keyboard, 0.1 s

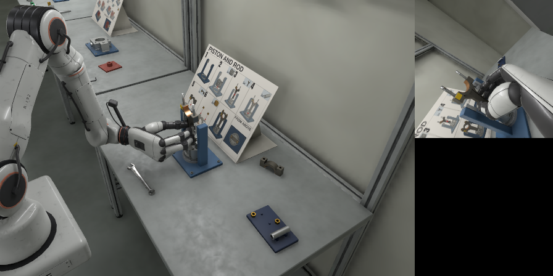R -63 644 870, 87 0 49, 49 9 -87, 14, tips 20 48 176, 34 84 178, 10 83 177, -14 61 80, -31 59 73. Base. Camera 778, 0 62 79, 100 0 0

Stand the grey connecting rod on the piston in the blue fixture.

> f1 x14
